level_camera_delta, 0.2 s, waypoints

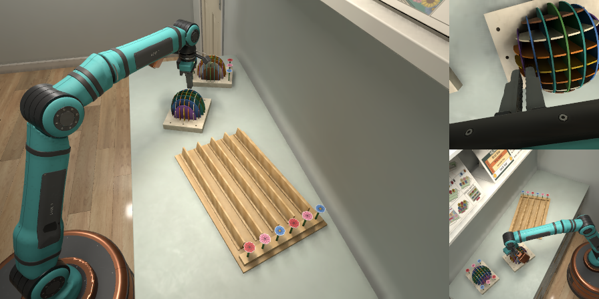R -136 667 1052, 0 100 0, -15 0 -99, 7. Base. Camera 792, 1 71 70, 100 -2 0

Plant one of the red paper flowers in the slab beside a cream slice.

R500496500500500500510
